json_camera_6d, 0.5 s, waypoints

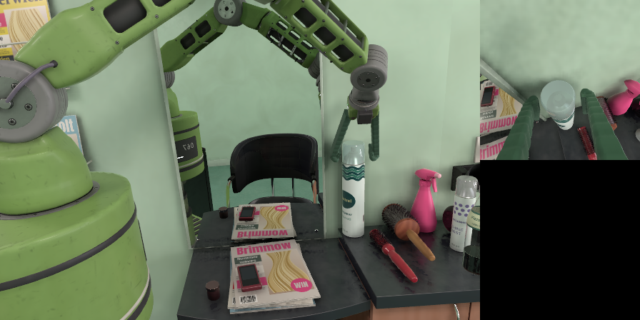R 340 -19 979, 17 57 80, 98 -4 -19, 86. Camera 567, -10 -95 -29
{"arm": {"position": [0.340, -0.019, 0.979], "rotation": [0.079, -0.820, 0.566, 0.982, -0.036, -0.188], "gripper": 0.086}}

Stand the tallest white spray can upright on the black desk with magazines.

{"arm": {"position": [0.345, 0.026, 1.001], "rotation": [0.041, -0.921, 0.387, 0.981, -0.035, -0.189], "gripper": 0.076}}
